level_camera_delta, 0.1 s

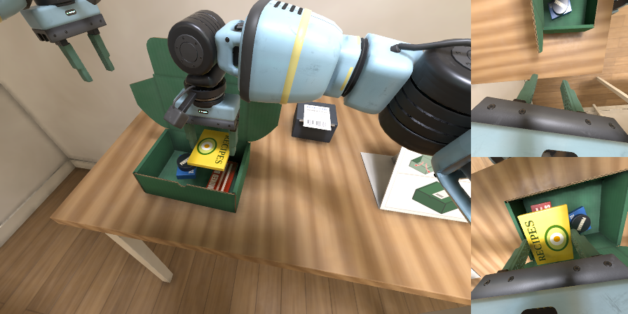R -50 311 319, 0 100 0, -97 0 23, 79. L -306 197 442, 8 100 -1, -49 3 -87, 46. Base. Head 1 47. Camera 1299, 0 74 68, 100 0 0

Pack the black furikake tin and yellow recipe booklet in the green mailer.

R500499500500500500496 L551495503496476498494 B500500500 E501500
